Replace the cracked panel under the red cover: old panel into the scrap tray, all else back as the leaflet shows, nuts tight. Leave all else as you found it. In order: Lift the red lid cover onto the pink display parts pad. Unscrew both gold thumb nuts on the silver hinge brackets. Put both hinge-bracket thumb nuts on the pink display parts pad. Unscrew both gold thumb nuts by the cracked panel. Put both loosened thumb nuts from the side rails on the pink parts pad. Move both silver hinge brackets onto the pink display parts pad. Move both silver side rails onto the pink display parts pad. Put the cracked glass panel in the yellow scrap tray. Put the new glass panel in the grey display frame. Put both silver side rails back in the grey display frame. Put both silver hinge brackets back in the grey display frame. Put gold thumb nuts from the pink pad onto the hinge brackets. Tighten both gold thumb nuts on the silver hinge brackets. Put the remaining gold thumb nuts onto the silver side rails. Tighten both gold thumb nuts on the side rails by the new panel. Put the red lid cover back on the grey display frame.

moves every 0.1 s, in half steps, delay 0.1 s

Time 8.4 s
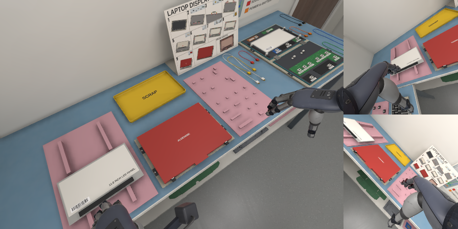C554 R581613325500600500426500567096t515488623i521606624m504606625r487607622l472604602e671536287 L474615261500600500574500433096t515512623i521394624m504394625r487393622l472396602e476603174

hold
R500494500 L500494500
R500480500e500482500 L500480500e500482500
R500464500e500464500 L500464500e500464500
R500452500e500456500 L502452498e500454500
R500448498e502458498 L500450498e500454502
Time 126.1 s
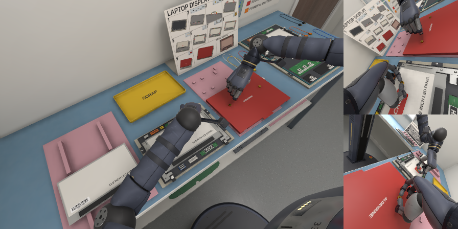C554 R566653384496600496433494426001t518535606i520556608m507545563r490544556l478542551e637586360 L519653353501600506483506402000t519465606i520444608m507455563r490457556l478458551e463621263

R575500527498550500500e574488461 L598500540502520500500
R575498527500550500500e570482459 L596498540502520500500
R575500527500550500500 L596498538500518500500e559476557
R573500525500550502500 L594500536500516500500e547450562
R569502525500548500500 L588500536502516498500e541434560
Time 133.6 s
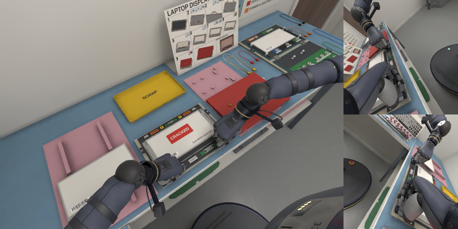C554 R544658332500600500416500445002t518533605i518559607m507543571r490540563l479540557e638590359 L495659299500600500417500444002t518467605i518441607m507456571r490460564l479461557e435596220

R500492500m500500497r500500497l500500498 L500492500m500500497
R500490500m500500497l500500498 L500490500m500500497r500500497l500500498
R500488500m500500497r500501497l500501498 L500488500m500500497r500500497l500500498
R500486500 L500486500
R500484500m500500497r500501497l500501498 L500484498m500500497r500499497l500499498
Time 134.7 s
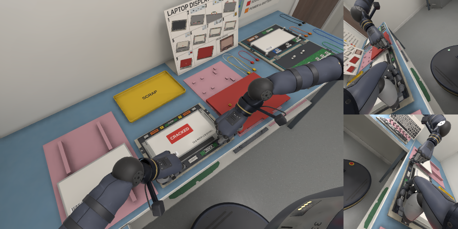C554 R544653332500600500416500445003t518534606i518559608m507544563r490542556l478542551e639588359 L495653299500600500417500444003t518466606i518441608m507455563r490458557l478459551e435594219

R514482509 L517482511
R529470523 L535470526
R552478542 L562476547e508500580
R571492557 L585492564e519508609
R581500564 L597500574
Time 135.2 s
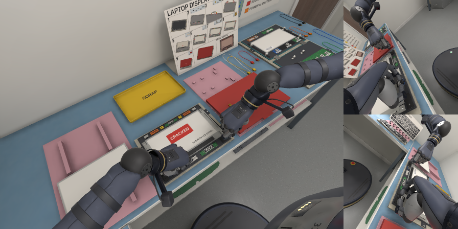C554 R550648337500600500416500445003t518534606i518559608m507544563r490542556l478542551e647585356 L503649305501600500417501444003t518466606i518441608m507455563r489457556l478458551e435594229

R585502566 L600500578
R585500566 L600500576
R583500564 L600500576
R583500566 L602500575e571506607
R583500566500498500500 L602500577
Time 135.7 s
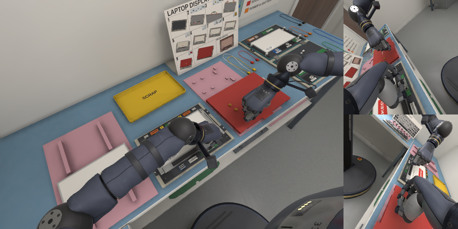C554 R573648354500600500416500445003t518534606i518559608m507544563r490542556l478542551e663580344 L530649325500600500417500444003t518466606i518441608m507455563r489457556l478458551e449599261

R583500566 L600500578
R583502564 L600500576
R583502564 L598500576
R581500564 L596500576e603494565
R575506559 L589504570
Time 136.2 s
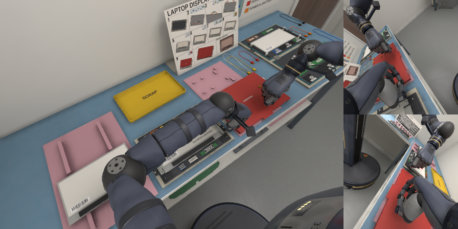C554 R597649372499600500417499444003t518534606i518559608m507544563r490542556l478542551e670578337 L557649346500600499417500444003t518466606i518441608m507455563r489457556l478458551e474600285

R564514549 L577512561
R540528532 L548528538
R517538515 L519538517
R502534504 L502534506
R498520498 L498524500
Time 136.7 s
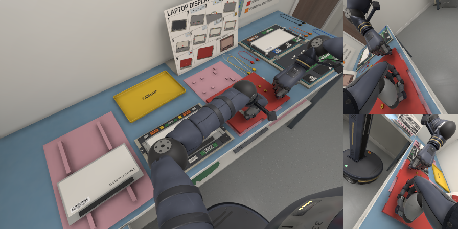C554 R611654383499600500417499444003t518534606i518559608m507544563r490542556l478542551e668579339 L575654359500600499417500444003t518466606i518441608m507455563r489457556l478458551e494601294

R500512498 L500516498
R500508500 L498510500
R500504500
hold
hold
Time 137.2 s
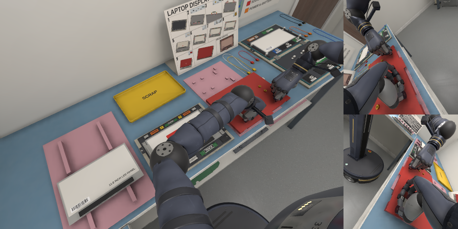C554 R611658384500600500417500444003t518534606i518559608m507544563r490542556l478542551e668580340 L575658359501600500417501444003t518466606i518441608m507455563r489457556l478458551e495604293

hold
R500500500t500504498i501494497r500501500 Lt500495498i501506497
Rt500501499i500498499 Lt500498499i500502499
Rt500499500i500501500r500499500 Lt500501500i500499500
Rt500497500i500502500r500499500 L500500500t500503500i500498500
R498494500t500496502i500504500 L500496500t500504501i499496500
R498486500t500496501 L500486500t500504500i499496500
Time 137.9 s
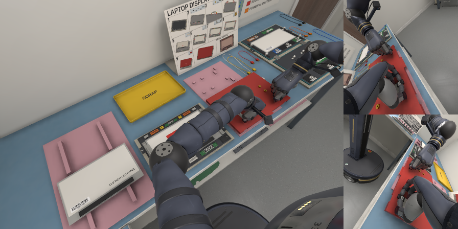C554 R611658383500600500417500444005t518532606i518560608m507544563r490542556l478542551e668580339 L574658359501600500417501444005t518468606i518441608m507455563r489457556l478458551e495604293

R498472498t500498500i499504500m500499503r500499502l500499502 L498472498t500502500i499496500m500501502r500501502l500501501
R492462496m500499506r500499504l500499503 L490462494m500501506r500501504l500501504
R468466491498502498500m500500507l501498505 L459468486498498500500i500499500l501502506e456480492
R439478485m500500506r500499506l501499503 L425478475m500500506r500501506l501500504e427486477
R415488480498502498500m499500506 L396488467496498498500m499500506l500500502e406496460
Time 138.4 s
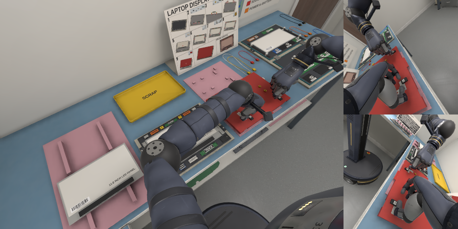C554 R606651382500600499416500445010t518529606i517565608m507544569r490541560l478540555e668579339 L569651357500600500418500443010t518471606i518436608m507456568r490459560l478460555e490600293

R407496476496504498500r500500504l500500502e469504529 L384496461496498496500r500501505l500500502e401504446
R405498474496504498500r500500502 L380498459496496496500m500500503r500500502e405504438
R403496476498504498500r500500502 L380498459496496496500m500500502r500500502e411502432
R403498474496504498500l500500502 L380498459494498496500l501500501e419500430
R403496474496504498500 L378498460494498498500l501500501
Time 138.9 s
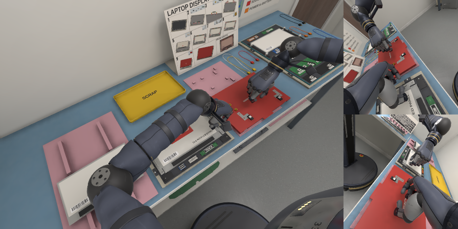C554 R580649376503600496415500448010t518529606i517565608m506543574r490540565l478540558e660581347 L537649347504600497420501441010t518471606i518435608m506457574r490460565l478460558e464600278

R403496474496504498500l501499502 L378498460496496498500
R403496474 L380498457496496498500l500501501
R403498474498504500500e436504535 L380498459494498498500
R405498476496504498500 L378498460494498496500
R405498476496504498500 L380498461496496496500e463488430
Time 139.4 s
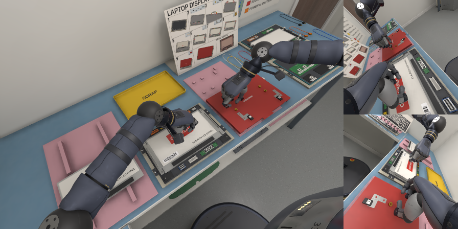C554 R556649370504600493413500450010t518529606i517565608m506543574r490540566l479539560e644584357 L507649336505600494421500439010t518471606i518435608m506457574r490460566l478461559e447600257

R407498476496504498500 L384500461496496498500
R415498478 L394498465496498498500
R427500481498504500500 L408502468496498498500
R449508486 L437510481
R474518493 L465518490
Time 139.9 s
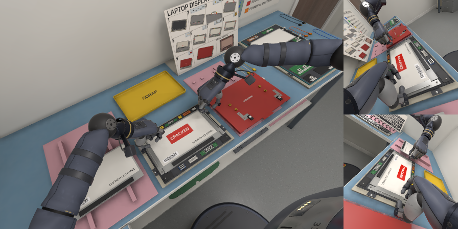C554 R531649363506599489411500454010t518529606i517565608m506543574r490540566l479539560e624586364 L475649326508599491423501436010t518471606i518435608m506457574r490460566l478461559e439598240

R492514498500500500500 L486514495
R498504500 L496504498
hold
hold
R500500500
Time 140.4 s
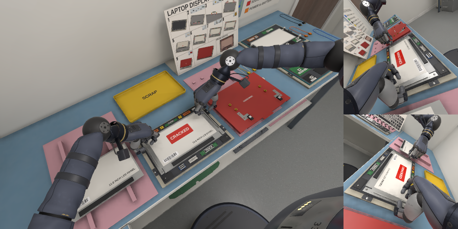C554 R529651363506599488411500454010t518529606i517565608m506543574r490540566l479539560e621587364 L472651325508599490423500436010t518471606i518435608m506457574r490460566l478461559e439599239

hold
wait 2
R512508489498502504500t500505500i501495500 L507508488502498496500t500495500i501505500
R521518479496504508500 L513518473506496494500
R525522475494504508500i501495500e538508490 L517522467508496492500i500505500
R523520475496504508500i500496500 L515520471506496492500t500498500i500503500
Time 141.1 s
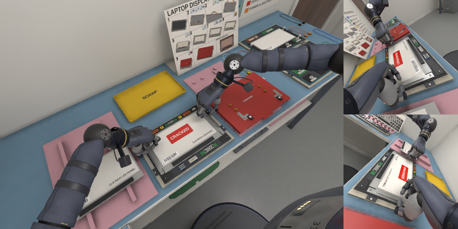C554 R531654360502599487411496455004t518533606i518561608m506543574r490540566l479539560e624589363 L474654322511599493424504435004t518467606i519440608m506457574r490460566l478461559e438601235

R515520485t500501500 L509522482
R506520494498500502500t500501500 L504520494t500498500
R500516500t500499500i500498499 L500514500t500501499i500502499
R500512500t500502499i501496498m500500499r500501499l500500498 L500510500t500498498i500504498m500500498r500500498l501500499
Rt500500499i500499499m500500501r500501500l500500499 L500506498t500501500i500501500m500499500r501500500l501500500
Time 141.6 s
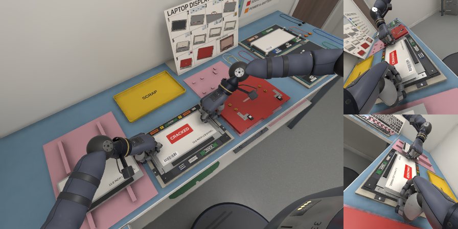C554 R534658357498599485410492457001t518535606i518558608m506543574r490540566l479539560e629591362 L476658319515599495425508434001t518465606i518442608m506457574r490460566l478461559e438603230

Rt500502499i500497499m500500499r500500499 Lt500498499i500503499m500500499r500500499l501500499
Rt500504498i500496498m500500497r500500497l500500498 Lt501495498i501504498m500500497r500500497l500499498
Rt500504499 L500504500500500500500l501500497
Ri501496499m500500497l501500497 L500502500t501495499i501505499m500500497r500500497l501500497
Rt501506498i501493497m500500497r500500497 Lt501493497i501507497m500500497r500500497l501499498
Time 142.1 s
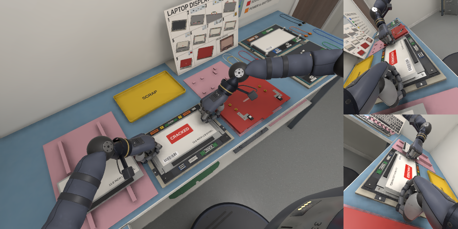C554 R534659357498599485410492457000t518538604i519554606m506543570r491540563l479539557e629591362 L476659318515599495425508434000t518462604i519446605m506457570r490460562l479461556e439604230

Rt501509495i502491495m500500497l501501498 Lt501491496i502509496m500500497l500500498
Rm500500497r499500497l500500498 Lt501489495i502510495m500500497r500500497l500500498
Rt501511494i502489494m500500497r499500497l500500498 Li502510494m500500497l500500498
Rm500500497l500500498 L500502500t501488494i502511494m500500497r500499497l500499498
R500500502r500501498l500501498 L500502500m500500497
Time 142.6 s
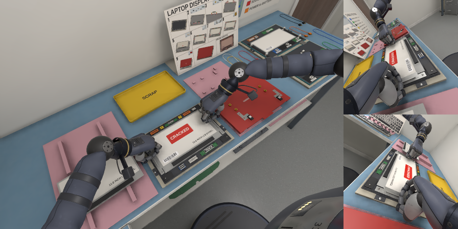C554 R534658357498599485410492457000t518539605i519554606m506543566r490540560l479539554e629591362 L476658318515599495425508434000t518462605i519447607m506456566r490460559l479460553e439604230

R500498502m500501498r500501498 L500500500m500499498l500499499
R500496500t501511494l500501499 L500498500
R500494500t501509495i501490494r500501499l500501499 L500496500i502511493m500499499r500499499l500499499
R500494500t501505498i500494497m500501499r500501499l500501499 L500494500t501492496i501508495m500499499
R500492500t501503498i500495497l500501499 L500492500t501496497i501504497l500499499
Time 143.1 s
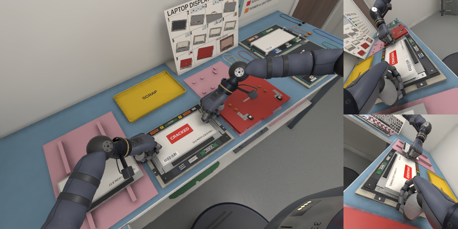C554 R534658357499599485410492457000t517540605i520553607m506544564r490541557l478541552e629591362 L476658318515599495425508434000t518461606i519447607m506455563r490458557l478459551e438604230

R502492500r500501499 L500492500r499499499
R502492500r500502499 L500492500
R500492502t501504498i501494496 L500492500t500495498i500505498
R500490502t501505497i501493495 L502490500e496490500
R500490500 L502490500
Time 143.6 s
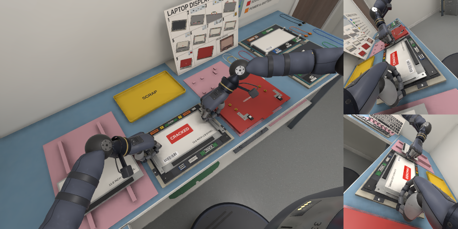C554 R534656357499599485410492457000t518539605i519554608m506545563r490543556l478542551e629590362 L476656318515599495425508434000t518462605i519447607m506455563r490458556l478458551e438603230

R500490498t501503499i501495497 L500488500
R500488498t501504498i501494496 L500488500t501494497i501506497r500499500
R500486500t501504499i501495497 L500488500
R500486500i501494497 L500486500
R500486500 L500484500
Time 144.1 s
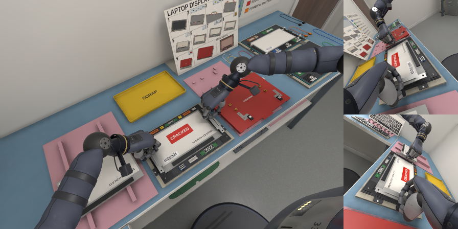C554 R534652357499599485410492457000t518539605i519553607m506545563r490543556l478542551e630589362 L476653318515599495425508434000t518462606i519447608m506455562r490457556l478458551e437601230

R500486500 L500486500
R502490500t500506497 L500492500
hold
R500500500
hold
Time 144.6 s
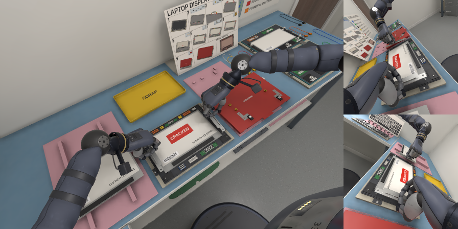C554 R534650357498599485410492457000t518539606i519553608m506545563r490543556l478542551e630588362 L476650318515599495425508434000t518462606i519447608m506455562r490457556l478458551e437600230

hold
hold
R519496511 L527494517
R539492524e530488493 L556492535
R558494537e541484488 L580492552
R568498545500498500500 L597496562
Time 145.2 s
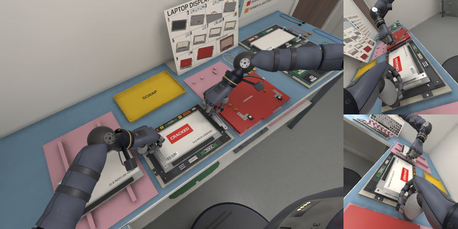C554 R538649360499599485410492457000t518539606i519553608m506545563r490543556l478542551e633587361 L481650322515599495425508434000t518462606i519447608m506455562r490457556l478458551e438600234

R574498549 L603498567e530504587
R574498549 L605500569502502500500t501492496i501507496e538502592
R574498549500498500500 L605498569t501491495i502508495e546502592
R576500549 L607498569t501489494i502509494e556502594
R576500549 L607498569t501488494i502510493e564502589
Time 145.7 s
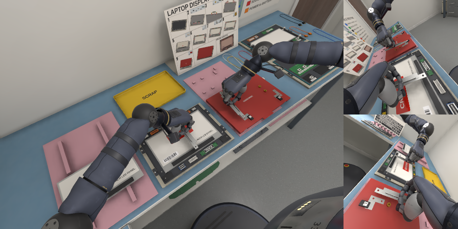C554 R557649372498599485411492455000t518539606i519553608m506545563r490543556l478542551e645585356 L509649340515599495425508435000t518462606i519447608m506455562r490457556l478458551e448602258

R574498549500498498500 L605496569t502488493i501511492e572500587
R574498549 L605498569500502500500i502512491e580498582
R572500549 L603500567e588496578
R566504543500498500500 L595504562502500500500e585498562
R556510535 L578508552e578500548
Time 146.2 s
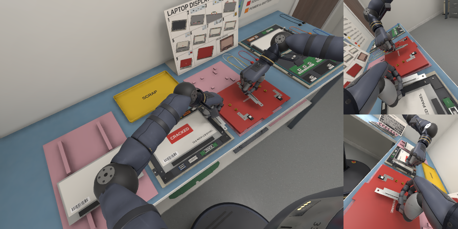C554 R578649386499599485411492454000t518539606i519553608m506545563r490543556l478542551e651584353 L539649359515599494424507436000t516461606i519447608m506455562r490457556l478458551e469601282

R533524521 L548524532
R512536509 L517536513502500500500
R502530502 L500532502
R498520500 L498520500t503491495i502509494
R500512500 L500514498t503495497i502506496
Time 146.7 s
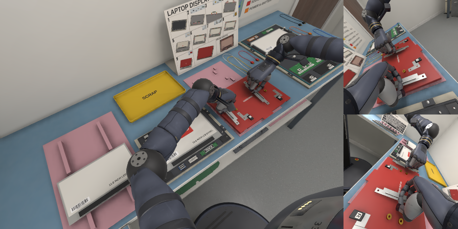C554 R587655391499599485412492454000t518539606i519553608m506545563r490543556l478542551e651586353 L550655367514599495424508436000t516461606i519447608m506455562r490457556l478458551e482604288

R500510498 L500512498i501506496
R500506498
Rt501506497i501493495 Lt501494497i500506496
Rt502508497i502492495 Lt502492496i502508495
Rt502509496i502491494 Lt502491496i502509494
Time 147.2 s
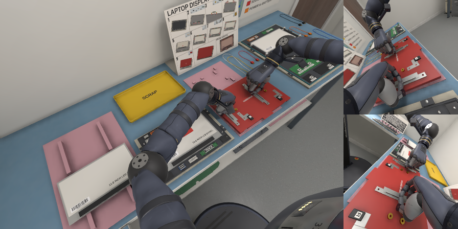C554 R587657391499599485412492454000t517539606i519553608m506545563r490543556l478542551e650586353 L551657367515599495424508436000t518461606i519447608m506455562r490457556l478458551e483605288

Rt501507497i501493496 Lt501493497i501507496
Rt500502499i499497499 Lt500498499i499503498
R500504500500498500500t500499500i499501500 Lt500501500i500499500
Rt500497500i499502500 Lt500503500i499498500
R500504500498502498500t500496500i499504500 Lt500504500i499496500
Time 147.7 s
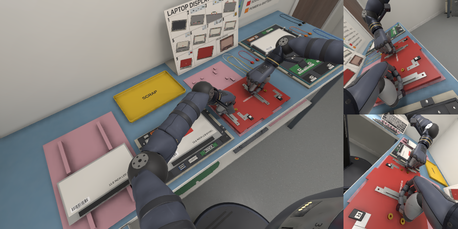C554 R587657391499599485412492453000t517539606i519553608m506545563r490543556l478542551e650587353 L551657367515599495424508436000t517461605i519447608m506455562r490457556l478458551e483605288

R500496498t500495500i499505500 L498496500t500505501i499495500
R500486498500500500500t500494501i499510500m500499505r500498504l500498504 L500486500t500506500i498490500m500499503r500502503l501502503
R500472498t500496501i499508500m500499506l500499503 L500472498t500504501i499492500m500502507r500501503l500501503
R494462494500504500500i499505500m500500507r500498507l501498506 L494462494500496500500i499495500m500502508r500502506l501502506
R473464473502520500500i500501500m500500506 L471466473500480502500i500499500m500500506r500501504l500501504
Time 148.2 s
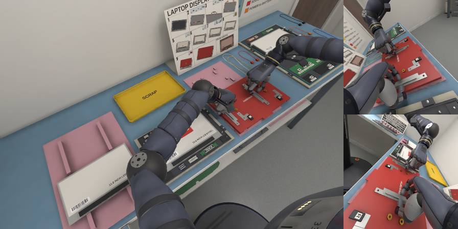C554 R587654391499599485412492454006t517532606i518562608m506544567r490542559l478540553e651586353 L550655367514599495424508436007t517468606i518438607m506455565r490458558l478459553e482604288

R450474448504538498500m500500505r500500502l500500503 L449474446500462502500m500500505
R430486425504554498500i500499500r500500502l500500502 L428486421498448502500r500500502l500500502e399500427
R422494415504560498500m500500502r500500502l500500502 L420494412498440502500m500500502r500500502e408514416
R430498423502554500500r500499503 L428498423500446502500m500500501r500500502l501500502
R441498439502546502500 L443500441498456502500m500500501r500500502
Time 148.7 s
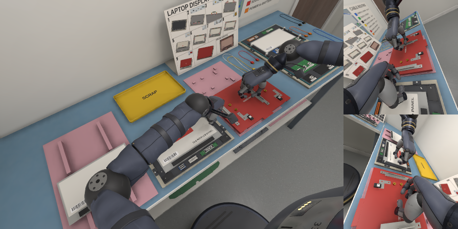C554 R575649379497599488401495484007t517531606i518564608m506544573r490541563l478540558e661582346 L538649354513599499447506415007t517469607i518436608m506456573r490459563l478460557e460602274

R449500446502540500500 L452502448498460502500
R452500448502538500500 L452502450498462502500l500500501
R449500446502538500500 L452500448498464502500r500501501
R451500446502538500500 L452500448498464504500
R452500448502538500500 L452502450498462504500
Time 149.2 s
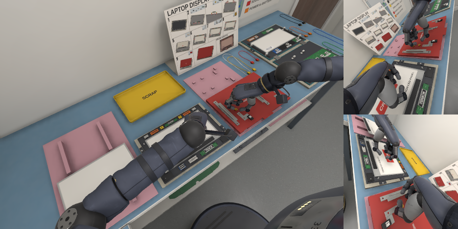C554 R558649361494600493404496527007t517531607i518563608m506543574r490540566l478540559e660582346 L520648337511599505489506401007t517469607i518436608m506456574r490459565l478461559e450606258

R443500443502544498500e441552533 L443502441496456502500e480504453
R431500431504552498500e408584542 L431502429496448504500e475504443
R425500427504556500500 L426502425498446504500e479508441
R427502431504556500500 L431506427498448504500e483508445
R445510444504544498500 L445514444498460504500
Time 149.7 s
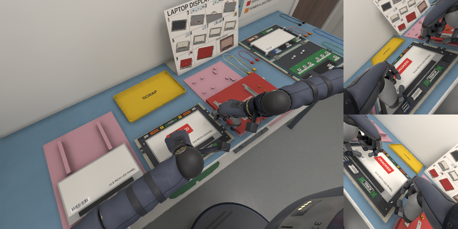C554 R541649344492600498424496565007t517531607i518563608m506543574r490540566l478540559e640598356 L503649319505600508532506406007t517469607i518436608m506456574r490460566l478461560e444609243

R470524467502526498500 L470526467498476502500
R489526486 L489526486
R498514496500504500500 L498514496498496502500
hold
hold
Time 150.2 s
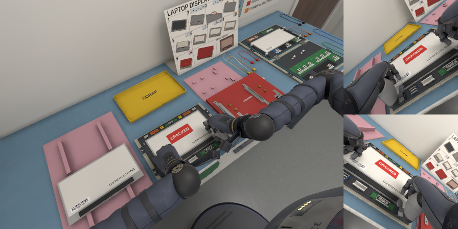C554 R533653336492600501441495580007t517531607i518563608m506543574r490540566l478540559e621610357 L495653311502600508552506414007t517469607i518436608m506456574r490460566l478461560e443611236

hold
hold
hold
hold
R500514500 L500514500
R500526500 L500526500
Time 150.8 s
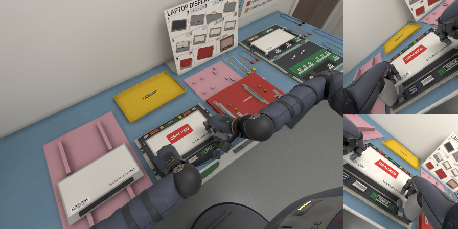C554 R533653336492600501441495581007t517531607i518563608m506543574r490540566l478540559e621610357 L495653311502600508552506415007t517469607i518436608m506456574r490460566l478461560e443611236

R502524500 L500524498
R500516500502498500500 L500516500
R500512500 L500512500
R500510500500500500500 L502508500
L500506500t500501500
